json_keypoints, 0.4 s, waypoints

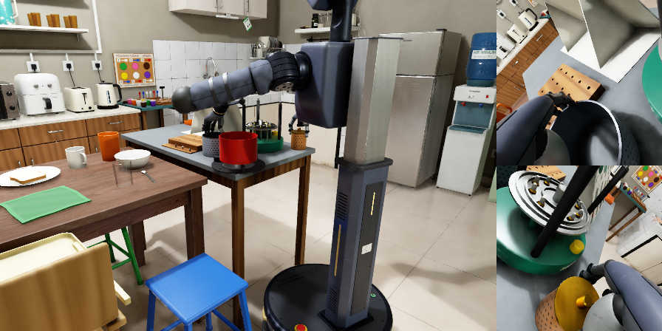R 443 -151 879, 0 0 -100, 95 31 0, 73, tips 15 3 124, 23 92 126, 7 89 125, -10 40 66, -22 39 59. L 551 247 885, 1 1 -100, -100 -4 -1, 96, tips 15 28 114, 21 -118 116, 4 -120 117, -13 -116 117, -28 -111 98. Base. Camera -848 843 1248, 83 -45 -32, -48 -88 0
{"right": {"points": [442.6, -150.7, 998.7, 398.4, -165.0, 878.8, 486.6, -136.1, 878.7], "thumb": [15.0, 2.7, 124.4], "index": [23.5, 91.5, 125.5], "middle": [6.6, 89.3, 125.3], "ring": [-10.0, 40.0, 65.7], "little": [-21.6, 38.9, 59.4]}, "left": {"points": [550.7, 246.0, 1005.1, 493.5, 244.4, 884.7, 609.4, 249.0, 885.5], "thumb": [15.4, 28.2, 113.6], "index": [21.3, -118.5, 116.1], "middle": [3.8, -119.6, 117.0], "ring": [-12.6, -115.6, 116.8], "little": [-28.4, -111.1, 97.5]}, "base": [0.0, 0.0, 0.000]}

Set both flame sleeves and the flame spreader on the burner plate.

{"right": {"points": [442.8, -150.7, 1009.9, 406.8, -162.4, 890.0, 478.5, -138.9, 889.9], "thumb": [15.2, 22.7, 123.6], "index": [22.9, 82.8, 125.5], "middle": [6.6, 79.4, 124.2], "ring": [-10.0, 40.0, 60.6], "little": [-20.6, 39.9, 56.4]}, "left": {"points": [550.4, 245.9, 1015.4, 493.0, 244.3, 895.1, 608.9, 248.8, 895.7], "thumb": [14.3, 14.9, 120.6], "index": [20.3, -108.3, 121.2], "middle": [3.8, -112.2, 120.2], "ring": [-12.6, -112.6, 117.8], "little": [-28.1, -108.8, 99.5]}}
